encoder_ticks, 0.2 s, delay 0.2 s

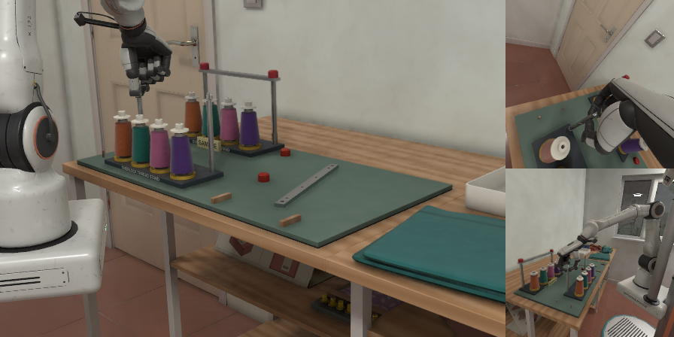R joints -66 5 110 -2 34 -17, 273 552 168, -1 0 -100, 34 94 -1, 0, tips 24 52 154, 26 80 156, 9 64 89, -15 61 79, -31 59 72. Torso joints 424. Base. Camera 281 -1173 466, 15 95 -28, 99 -17 -3
1302,2103,3294,2022,2432,1850,0,24,52,154,26,80,156,9,64,89,-15,61,79,-31,59,72,424,0,0,2048

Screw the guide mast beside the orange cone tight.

1234,2099,3297,1674,2485,2355,0,26,60,151,27,73,153,9,64,90,-15,62,79,-30,59,72,424,0,0,2048
